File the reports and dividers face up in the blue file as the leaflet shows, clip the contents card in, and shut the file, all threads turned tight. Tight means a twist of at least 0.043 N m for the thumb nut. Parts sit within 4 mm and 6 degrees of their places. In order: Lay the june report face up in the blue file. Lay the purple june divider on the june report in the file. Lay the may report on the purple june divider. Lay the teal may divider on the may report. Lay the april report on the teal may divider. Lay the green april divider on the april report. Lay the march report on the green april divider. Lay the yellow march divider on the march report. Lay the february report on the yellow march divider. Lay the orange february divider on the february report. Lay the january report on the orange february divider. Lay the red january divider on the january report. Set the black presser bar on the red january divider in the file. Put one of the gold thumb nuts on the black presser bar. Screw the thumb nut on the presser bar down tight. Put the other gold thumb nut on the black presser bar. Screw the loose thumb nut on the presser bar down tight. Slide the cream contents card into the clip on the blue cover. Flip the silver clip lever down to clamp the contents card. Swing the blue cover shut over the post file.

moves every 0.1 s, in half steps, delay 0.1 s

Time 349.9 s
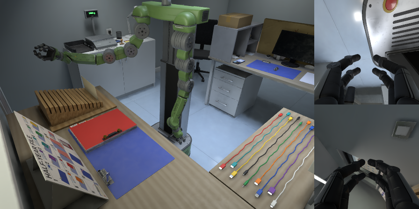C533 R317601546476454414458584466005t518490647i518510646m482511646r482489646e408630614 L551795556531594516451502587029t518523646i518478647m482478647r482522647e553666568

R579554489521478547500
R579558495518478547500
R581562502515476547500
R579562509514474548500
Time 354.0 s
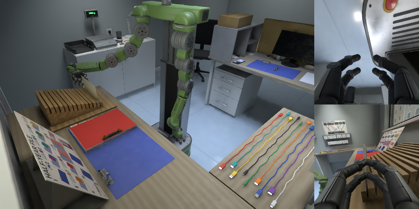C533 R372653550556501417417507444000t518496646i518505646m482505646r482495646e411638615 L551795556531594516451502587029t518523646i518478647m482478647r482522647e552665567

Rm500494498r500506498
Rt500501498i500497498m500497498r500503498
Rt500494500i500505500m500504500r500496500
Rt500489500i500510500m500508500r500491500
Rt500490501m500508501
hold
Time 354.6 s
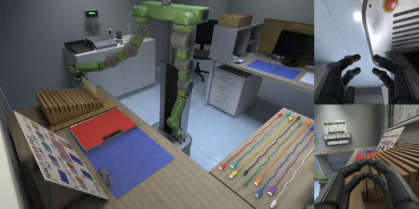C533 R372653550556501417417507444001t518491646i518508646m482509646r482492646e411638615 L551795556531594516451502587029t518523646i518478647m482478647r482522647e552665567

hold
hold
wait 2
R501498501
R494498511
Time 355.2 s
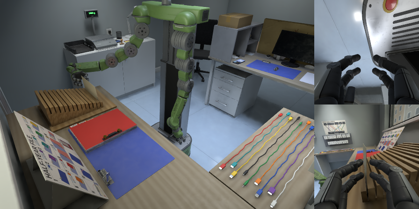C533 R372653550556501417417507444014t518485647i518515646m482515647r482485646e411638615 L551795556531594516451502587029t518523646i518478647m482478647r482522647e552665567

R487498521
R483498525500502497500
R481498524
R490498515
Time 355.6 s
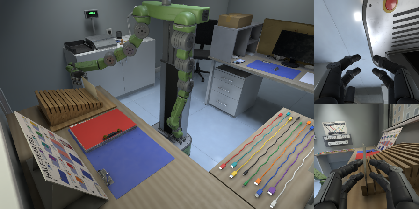C533 R368653555555500417417508445014t518485647i518515646m482515647r482485646e409636617 L551795556531594516451502587029t518523646i518478647m482478647r482522647e552665567

hold
hold
Rt500503500i500498500m500497500r500502500
Rt500503499i500496499m500495498r500503499
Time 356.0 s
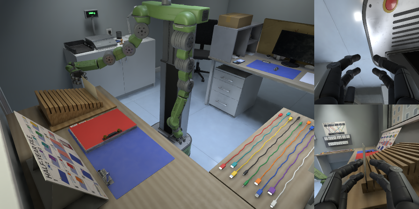C533 R367653556555500417417508445014t518485647i518515646m482515647r482485646e407634617 L551795556531594516451502587029t518523646i518478647m482478647r482522647e552665568

Rt500512495i500484493m500482492r500516493
Rt500502500i500498500m500498500r500503500
Rt500508497i500489496m500489496r500511496
Rt500497502i500505503m500505503r500496503
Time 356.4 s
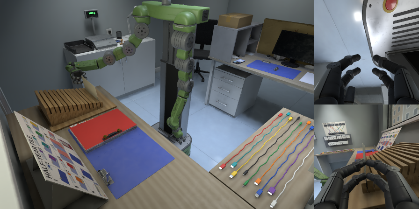C533 R367653556555500417417508445000t518491645i518507644m482507644r482492644e407634617 L551795556531594516451502587029t518523646i518478647m482478647r482522647e552665567

Rt500501500i500498500m500497500r500502500
Rt500497502i500505503m500505502r500496502
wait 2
R514500486r500499501
R524500473501498501500
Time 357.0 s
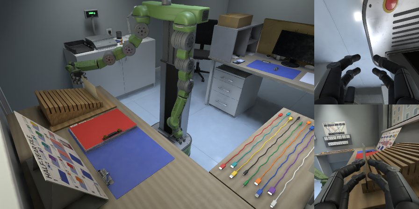C533 R367653556555500417417508445004t518490646i518510647m482510646r482490646e407634617 L551795556531594516451502587029t518523646i518478647m482478647r482522647e552665567

R527500473
R520498480
R511500489
R507498493
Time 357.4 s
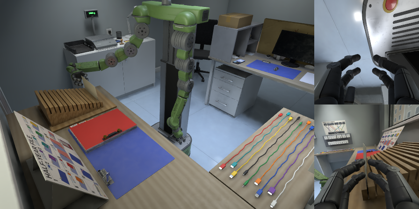C533 R371653551556501417417508444005t518490647i518510647m482511646r482489647e411638615 L551795556531594516451502587029t518523646i518478647m482478647r482522647e552665567

hold
hold
hold
Rt500505500i500494500m500495500r500506500
hold
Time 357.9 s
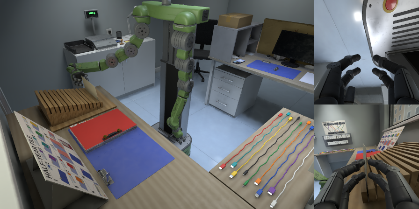C533 R372653550556501417417508444005t518490647i518510647m482511646r482489647e412638615 L551795556531594516451502587029t518523646i518478647m482478647r482522647e552665567

Rt500505500
Rt500502499i500495498m500496499r500505498
Rt500506497i500489495m500491496r500510495
Rt500507497i500490495m500491496r500510495
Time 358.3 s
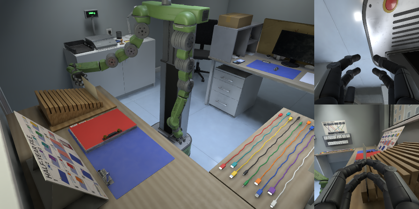C533 R372653550556501417417508444000t518495646i518504646m482506647r482495647e412638615 L551795556531594516451502587029t518523646i518478647m482478647r482522647e552665567

Rt500507497i500490495m500489495r500511495
Rt500508497i500489495m500488495r500512495
Rt500509496i500488494m500487494r500514494
Rt500507496i500490495m500489494r500512494
Rt500500498i500498498m500497497r500503497
Rt500493500i500508500m500506499r500493499
Rt500491500i500511500m500508500r500490500
Ri500510501
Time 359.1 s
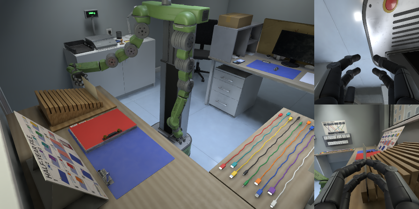C533 R372653550556501417417508444000t518491646i518507646m482508645r482493645e412638615 L551795556531594516451502587029t518523646i518478647m482478647r482522647e552665567

Rm500505501
hold
hold
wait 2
R499498507
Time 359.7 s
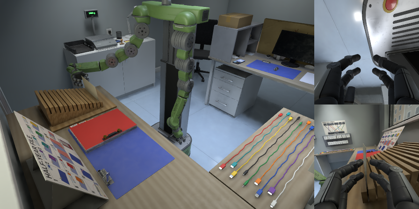C533 R372653550556501417417508444014t518485646i518515646m482514646r482485646e412638615 L551795556531594516451502587029t518523646i518478647m482478647r482522647e552665567

R490498518
R483498525499500499500
R481498527
R486498520500502500500
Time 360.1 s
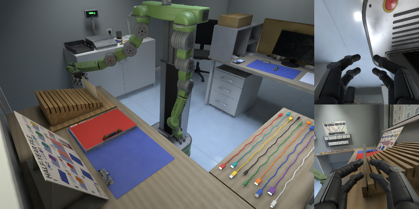C533 R369653554556500417417508444014t518485646i518515646m482514646r482485646e409636616 L551795556531594516451502587029t518523646i518478647m482478647r482522647e552665567

R496498510
hold
hold
R503498500t500504500i500496500m500496500r500504500
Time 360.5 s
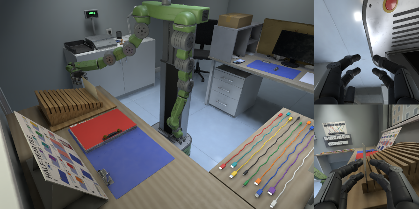C533 R368653556555500417417508445014t518485646i518515646m482514646r482485646e408635617 L551795556531594516451502587029t518523646i518478647m482478647r482522647e552665568

Rt500506498i500490497m500491497r500510497
Rt500501500i500498500m500499500r500501500
Rt500503499i500495498m500495498r500505498
Rt500511495i500484492m500484492r500516492
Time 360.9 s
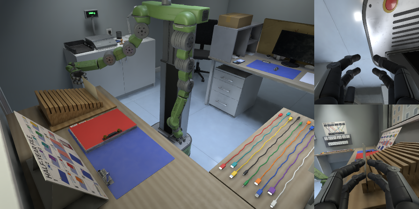C533 R368653556555500417417508445004t518489645i518509645m482510645r482490645e408634617 L551795556531594516451502587029t518523646i518478647m482478647r482522647e552665567

Rt500499500i500499500m500500501r500500501
Rt500506498i500489496m500490496r500511496
Rt500497502i500506503m500505503r500495503
Rt500501500i500499500m500498499r500502499
Rt500498502i500506503m500504502r500495502
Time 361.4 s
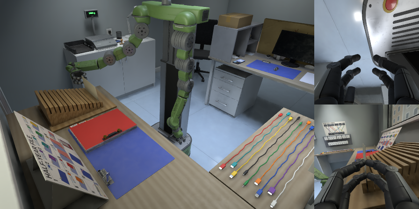C533 R368653556555500417417508445000t518492645i518504644m482506645r482494645e408634617 L551795556531594516451502587029t518523646i518478647m482478647r482522647e552665567

Rr500497501
hold
hold
R516500485i500501500
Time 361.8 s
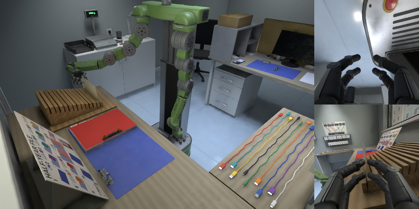C533 R368653556555500417417508445004t518490647i518510647m482510646r482490646e408634617 L551795556531594516451502587029t518523646i518478647m482478647r482522647e552665567

R527500470500498500500
R527500470
R519498479
R513500487
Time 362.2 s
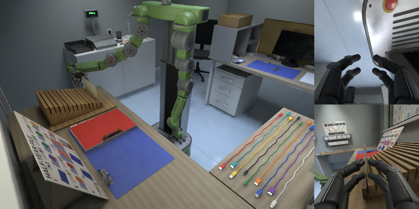C533 R371653551556501417417508444005t518489647i518510647m482510646r482490646e411637615 L551795556531594516451502587029t518523646i518478647m482478647r482522647e552665567

R507498493
R504498499
hold
hold
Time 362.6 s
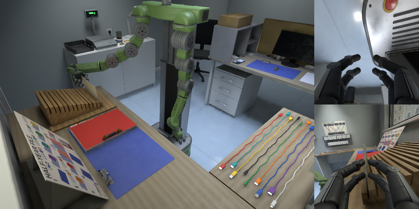C533 R373653549556500417417508444005t518489647i518511647m482510646r482490646e412639615 L551795556531594516451502587029t518523646i518478647m482478647r482522647e552665567

R503498500t500503500i500497500m500498500r500502500
Rt500506500i500495500m500495500r500504500
Ri500495500
Rt500504500i500495500m500495500r500505500
Rt500506497i500492496m500492496r500507497
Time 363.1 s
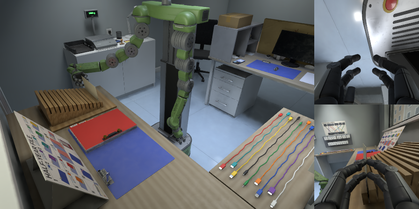C533 R373653549556500417417508444000t518494647i518507647m482507647r482493647e412639615 L551795556531594516451502587029t518523646i518478647m482478647r482522647e552665567

Rt500516491i500477487m500477487r500522488
Rt500517491i500476486m500476487r500523487
Rt500519490i500474485m500474485r500526485
Rt500519489i500473483m500473484r500527484
Rt500520488i500471482m500472483r500528483
Rt500521488i500470481m500471482r500529482
hold
Rt500514491i500478487m500479487r500521488
Rt500501497i500495496m500496496r500505496
Rt500492499i500507500m500508500r500493500
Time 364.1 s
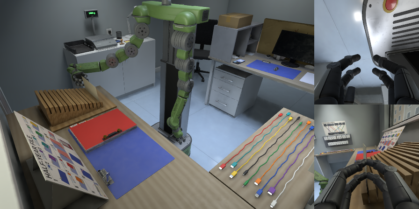C533 R373653549556500417417508444000t518495646i518505646m482505646r482495646e412639615 L551795556531594516451502587029t518523646i518478647m482478647r482522647e552665567

Rt500491500i500509501m500509501r500491501
hold
Rt500497501m500504501r500496501
Ri500501500
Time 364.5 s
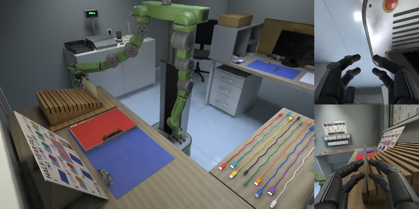C533 R373653549556500417417508444011t518486646i518513647m482513646r482487646e412639615 L551795556531594516451502587029t518523646i518478647m482478647r482522647e552665567

hold
Rt500501500m500499500r500501500
Ri500499500
Rt500501500
R504494496500500503500
R506492492t500501500i500499500m500499500r500501500
R509494489
R510496490
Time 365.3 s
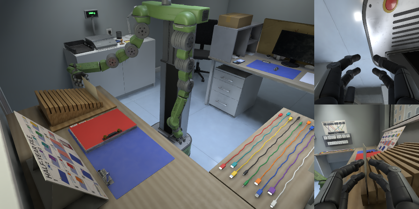C533 R373653548556501417417507444009t518488646i518512647m482513646r482488646e413639614 L551795556531594516451502587029t518523646i518478647m482478647r482522647e552665567

R510498493
R507498496
hold
hold
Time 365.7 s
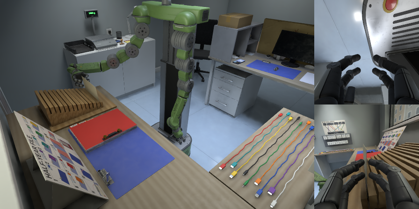C533 R374653547556501417417507444008t518488646i518512647m482512646r482488646e414640614 L551795556531594516451502587029t518523646i518478647m482478647r482522647e552665567

Rt500502500i500497500m500498500r500502500
Rt500504500i500495500m500495500r500504500
Ri500495500r500505500
Rt500504500i500495500m500495500r500505500
Rt500504500i500496500m500495500r500505500
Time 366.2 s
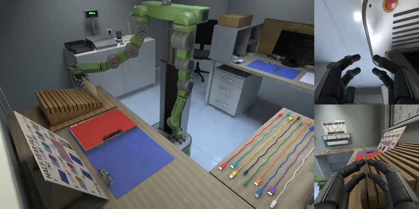C533 R374652547556501417417507444001t518491646i518508647m482509647r482491646e414640614 L551795556531594516451502587029t518523646i518478647m482478647r482522647e552665567

Rt500501500i500498499m500499499r500501499
Rt500510495i500483491m500484492r500516492
Rt500520488i500470480m500471481r500530481
Rt500526483i500462472m500463473r500537473
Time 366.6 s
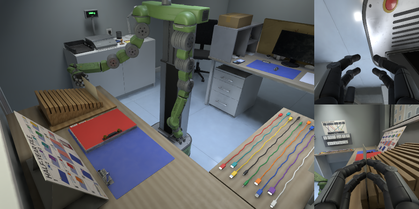C533 R374652547556501417417507444000t518494646i518506646m482506646r482494646e414640614 L551795556531594516451502587029t518523646i518478647m482478647r482522647e552665567

R503494500
R501474499t500524484i500464473
R499450499
R499432499r500535475
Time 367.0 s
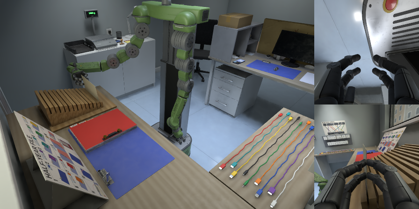C533 R374649546556501417417507444000t518495645i518505646m482505645r482495645e414640614 L551795556531594516451502587029t518523646i518478647m482478647r482522647e552665567

R500426497
R500432497
R500446497
R501470499
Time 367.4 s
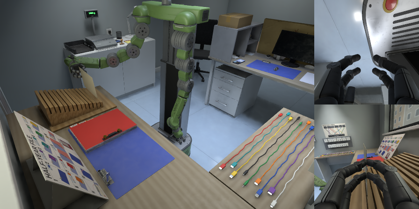C533 R374635546556501417417507444000t518495645i518505646m482505645r482495645e414637614 L551795556531594516451502587029t518523646i518478647m482478647r482522647e552665567

hold
hold
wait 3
R501498501
hold
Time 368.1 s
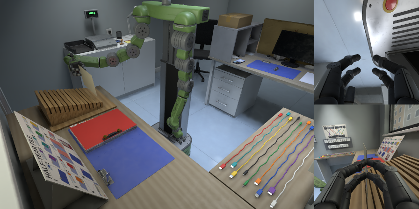C533 R373633546556501417417507444000t518495645i518505646m482505645r482495645e414636613 L551795556531594516451502587029t518523646i518478647m482478647r482522647e552665567

hold
hold
R503494500 L501496501
R503480500e501488501 L501482501e503484503
R503466500e501470501 L501466499e500466500
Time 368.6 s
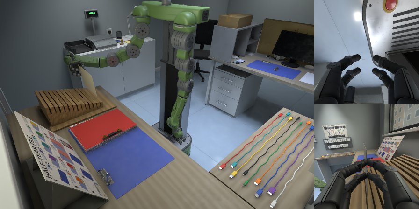C533 R373632546556501417417507444000t518495645i518505646m482505645r482495645e414636613 L551794556532594516451502587029t518523646i518478647m482478647r482522647e553665568

R504458501e501458501 L501460499e496458496
R504466501e501464501 L500466500e496466496
R503480500e500480500 L501482501e499480499
hold
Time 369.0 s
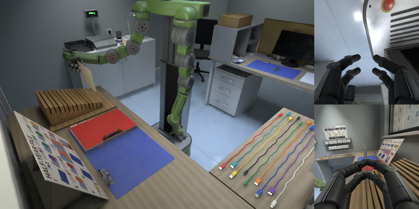C533 R373625546556501417417507444000t518495645i518505646m482505645r482495645e414629613 L551787556531594516451502587029t518523646i518478647m482478647r482522647e553658568

hold
hold
hold
hold
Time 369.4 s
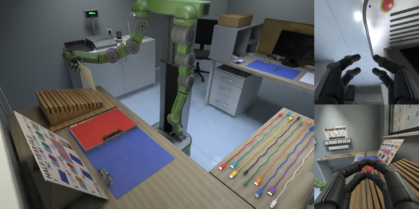C533 R373624546556501417417507444000t518495645i518505646m482505645r482495645e414628613 L551786556531594516451502587029t518523646i518478647m482478647r482522647e553657568

B501504502
B504512506
L501500499 B508523512
B512534517
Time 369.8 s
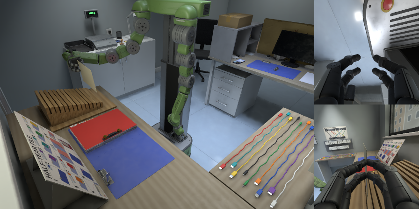C533 R375624542557501418418507443000t518495645i518505646m482505645r482495645e415628611 L553786554532594515450502587029t518523646i518478647m482478647r482522647e554657566

B516544522
R506498492 B518552526
B519558529
B520561530
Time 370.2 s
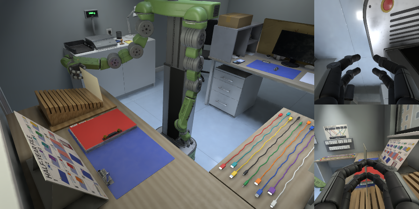C533 R389624512563501422422507438000t518495645i518505646m482505645r482495645e423628587 L565786537530594518444502583029t518523646i518478647m482478647r482522647e564657552

B521563531
B521563532
B520561531
B519556528
